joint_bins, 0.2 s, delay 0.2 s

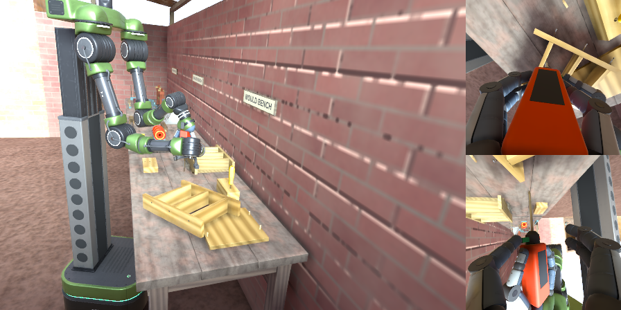R joints 16 11 86 69 -102 164, 454 -148 269, -55 68 -49, -78 -62 0, 70, tips 0 -44 146, 12 42 147, -12 43 147. L joints -44 12 111 -14 -87 -157, 444 -100 297, -5 -2 -100, 95 -31 -4, 35, tips 0 30 144, 12 -22 145, -12 -23 146. Torso joints 749. Base. Camera 723 -1503 745, -2 95 -31, 100 5 8

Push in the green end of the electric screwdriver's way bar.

128 125 131 128 128 128 141 128 128 128 128 128 128 128 128 128 128 128 128 128 128 128 41 128 128 128 128 128 128 128 128 128 128 128 128 128
